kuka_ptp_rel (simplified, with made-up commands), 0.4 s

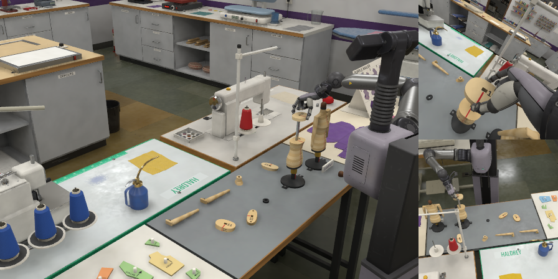R joints 129 62 59 109 110 45 -146, 505 -113 1087, -10 41 -91, 97 26 1, 37, tips 13 4 105, 13 69 105, 5 38 52, -9 36 47. Torso joints 779. Base. Camera -719 1153 1795, 75 -50 -43, -55 -83 0

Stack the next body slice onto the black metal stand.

PTP_REL {A1 -0.22, A2 -2.26, A3 -0.62, A4 -0.95, A5 -0.61, A6 1.20, A7 0.94}
GRIP(21.5)
